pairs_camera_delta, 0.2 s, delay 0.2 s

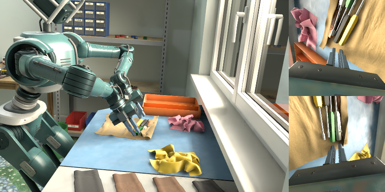R -36 151 1185, 53 83 20, 85 -49 -21, 11. L -15 94 1387, 53 82 19, -84 50 20, 11. Base. Camera 1242, 6 -96 -28

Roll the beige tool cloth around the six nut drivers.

R: position x=-19 y=+1 z=+2 rotation rx=+0.1 ry=-1.1 rz=+3.9 | L: position x=-20 y=+1 z=+2 rotation rx=+0.1 ry=-1.1 rz=+3.9 | base forward=+0 left=+0 turn_left=+0.0
